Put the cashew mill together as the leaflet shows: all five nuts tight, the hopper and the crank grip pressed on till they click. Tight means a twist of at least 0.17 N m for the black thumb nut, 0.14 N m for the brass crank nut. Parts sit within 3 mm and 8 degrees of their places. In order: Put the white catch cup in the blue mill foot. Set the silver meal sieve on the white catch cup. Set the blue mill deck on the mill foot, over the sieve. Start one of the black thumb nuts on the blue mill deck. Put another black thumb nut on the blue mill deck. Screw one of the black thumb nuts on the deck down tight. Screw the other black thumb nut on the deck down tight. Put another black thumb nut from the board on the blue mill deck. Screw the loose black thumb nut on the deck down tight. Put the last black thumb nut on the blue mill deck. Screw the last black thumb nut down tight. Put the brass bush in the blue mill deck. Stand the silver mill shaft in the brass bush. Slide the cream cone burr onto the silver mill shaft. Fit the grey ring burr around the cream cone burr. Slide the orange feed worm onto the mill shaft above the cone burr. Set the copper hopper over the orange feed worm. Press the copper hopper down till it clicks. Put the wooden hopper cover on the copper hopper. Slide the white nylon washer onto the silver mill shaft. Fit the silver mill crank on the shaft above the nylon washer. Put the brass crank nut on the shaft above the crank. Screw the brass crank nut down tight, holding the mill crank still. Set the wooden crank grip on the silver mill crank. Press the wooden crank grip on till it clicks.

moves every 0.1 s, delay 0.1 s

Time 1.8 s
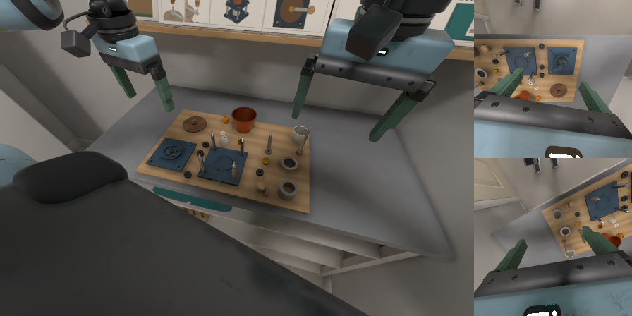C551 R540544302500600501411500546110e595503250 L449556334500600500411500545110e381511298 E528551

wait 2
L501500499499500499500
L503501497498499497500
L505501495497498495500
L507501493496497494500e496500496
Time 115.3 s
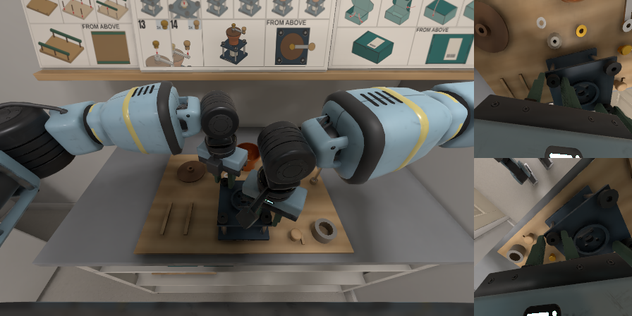C546 R518596292500600500406500535032e593526293 L491597316500600499594500465032e417541296 E500546

R500500500500443500500 L500500500500443500500
R500500500500444500500 L500500500500443500500
R500500500500444500500e501504500 L500500500500443500500e500498500
R500500500499443500500 L500500500500443500500
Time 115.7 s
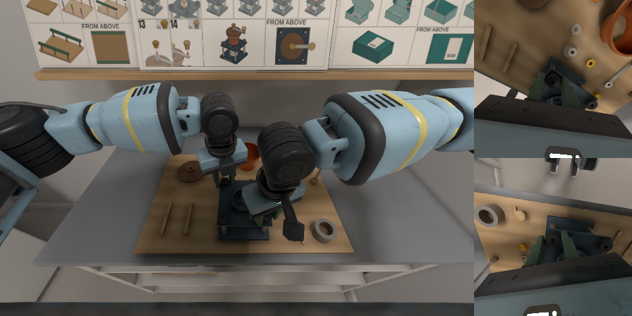C546 R518596292500600501417501444032e594528294 L491597316499600500582501557032e417541296 E500546

R500500500499443500500e501502500 L500499500500443500500
R500501500500443500500 L500500500500444500500
R500500501500443500500 L500500500500444500500
R500501500500443500500 L500501500500443500500e500499501
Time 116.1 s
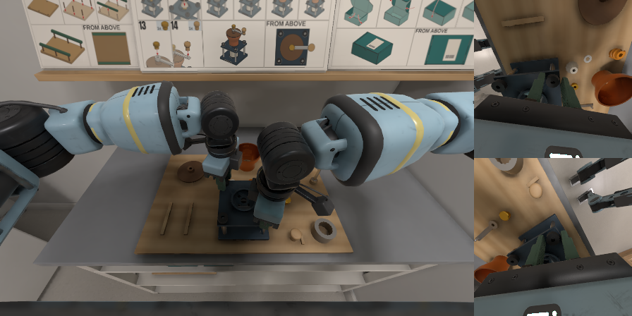C546 R518597292500600500478500402032e594530294 L491598317499600500522500598032e417541296 E500546

R500500500500443500500e500502501 L500500500500443500500
R500500500500444500500 L500500500500443500500
R500499500500444500500 L500499500500443499500e499497499
R500500500500444500500 L500501500500444499500
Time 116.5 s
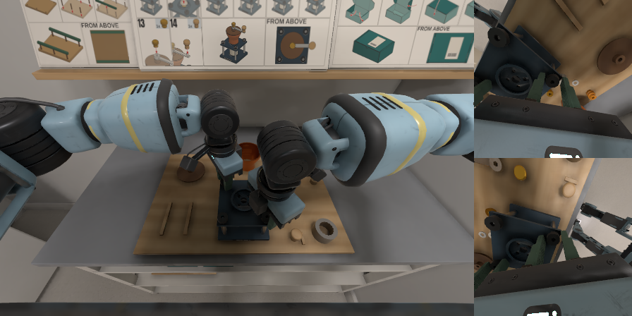C546 R518596292500600500567500426032e594532294 L491597316499600500432500574032e417539296 E500546

R500500500500443500500e501502500 L500500500500444500500
R500501500499451500487 L500501499499451500487
R500500500500490500500 L500500500500490500500
R500500500500533500500e500497500 L500500500500533500500e500499500
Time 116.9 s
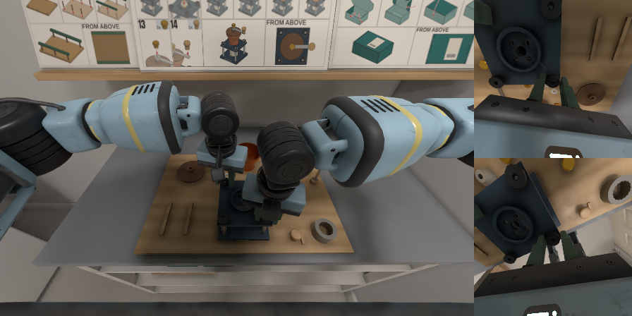C546 R518596292501600500598499478025e594533294 L491597316499600500402499521024e417540296 E500546

R500500500500553500500 L500500500500553500500
R500500500500557500500 L499500500500557500500
R500500500501557500500e499495500 L499500500500557500500e500500500
R500500500501557500500 L499500500500557500500
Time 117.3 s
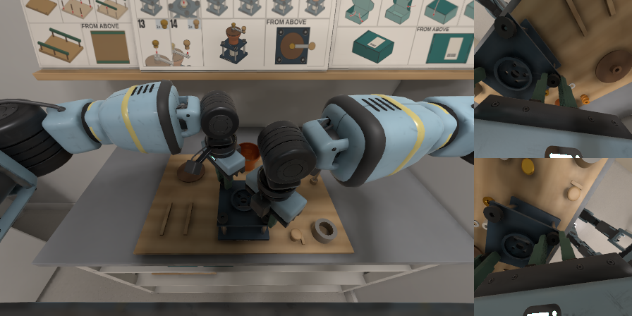C546 R518596291500600500546500411024e594531294 L491597316500600500454500589023e417540295 E500546

R500500500500557500500 L499500500500557500500
R500500500500557500500e499495499 L499500500500557501500e500500500
R500500500500557500500 L499500500500556501500
R500500500500556500500 L499500500500556500500
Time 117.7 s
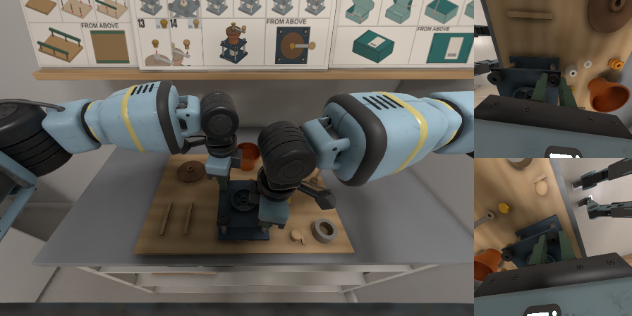C546 R518596291500600500473500404024e594530294 L491597316500600500527501596023e417540296 E500546

R500500500500556500500e498495500 L499500501500557500500e499500499
R500500500500557500500 L499500501500557500500
R500500500500557500500 L499500501501557500500
R500500500500557499500e498494500 L499500501501556500500e500500500
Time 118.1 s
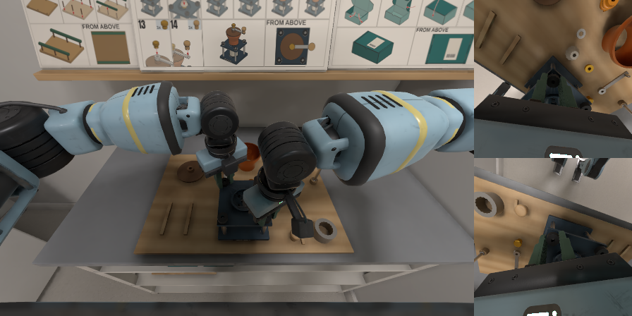C546 R518596292500600500406500467024e594528294 L491597316500600499594500533023e417541296 E500546

R500500500500557499500 L499500501501556500500
R500500500500557500500 L499500501501557500500
R500500500500556500500e498494499 L500500501500557500500e500499500
R500500500500557500500 L500500501500557500500
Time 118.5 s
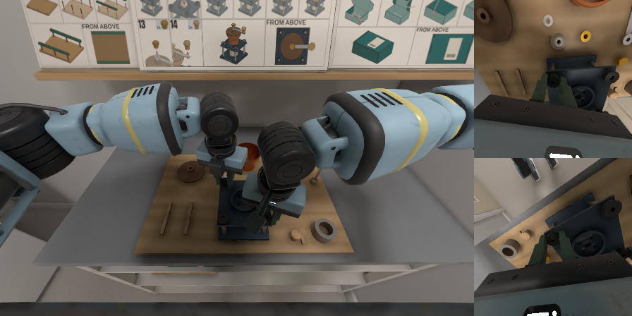C546 R518596292500600500408500540024e593527293 L491597316500600499592500461023e417542296 E500546

R500500500500546500510 L500500501501546500510
R500500500500504500507 L500500501501505500509
R500500500500464500500e499501501 L500500500500464500500e500498500
R500500500500446500500 L500500500500446500500
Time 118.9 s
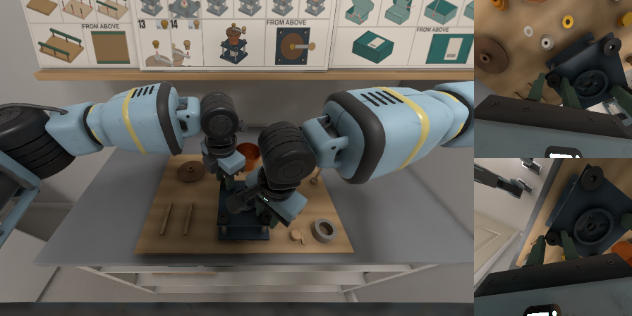C546 R518596292500600500426500567031e593525293 L491597316499600500574500433032e417542296 E500546

R500500500500443500500 L500500500500443500500
R500500500500443500500e500504501 L500500500500443500500e500498500
R500500500500444500500 L500500500500443500500
R500500500500444500500 L500500500500443500500
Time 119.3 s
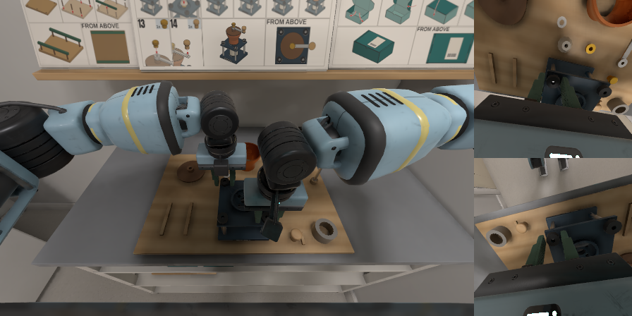C546 R518596291500600500402500478031e593527293 L491597316499600500597501522032e417541296 E500546

R500500500500443500500e501504500 L500500500500443500500e500498500
R500500501500443500500 L500500500500443500500
R500500500500443500500 L500499500500443500500
R500500500499443500500e500503501 L500501500500444500500e500499500
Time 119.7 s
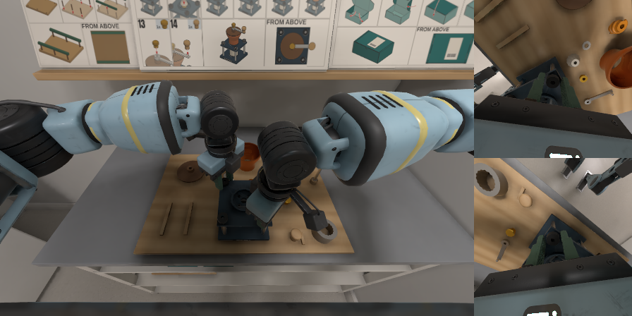C546 R518596292500600501443501418031e594529294 L491597316499600500556501583032e417540296 E500546

R500500500500443500500 L500500500500444500500
R500500500500444500500 L500500499500443500500
R500500500500444500500e500503500 L500500500500443500500e500498500
R500500500500443500500 L500500500500443500500
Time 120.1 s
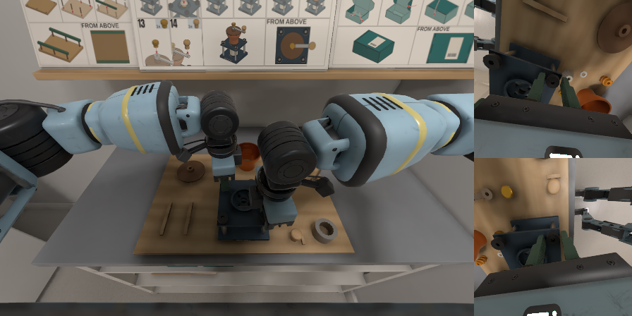C546 R518596292500600500535500406031e594531294 L491597316499600500464500593032e417540296 E500546

R500500500500443500500 L500500500500444500500
R500500500500452500500e500502500 L500501500500452499500e500498500
R500500500500474500500 L500500500500474499500
hold
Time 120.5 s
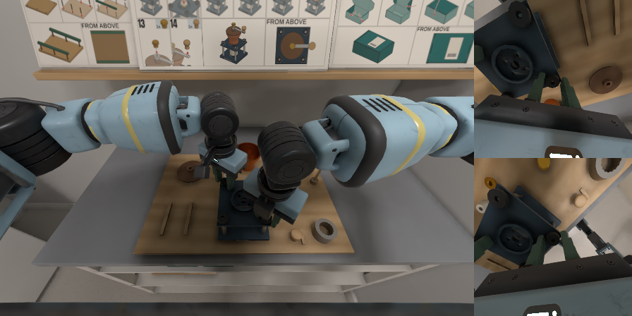C546 R518596292500600501585500447031e594532294 L491597316500600500415500553032e417539295 E500546

L500500500500499500500
R500500500500500500500
hold
hold
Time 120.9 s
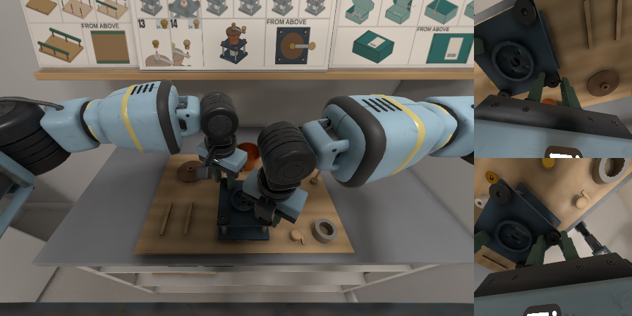C546 R518596291500600500585500448031e594532294 L491597316500600500415500552032e417539295 E500546

R500500500500524500469 L500500500500524500468
R500500500500548500500 L500500500500548500500
R500500500500556500500e499495500 L500500500500556501500e501501500
R500500500500556500500 L500500500500556501500
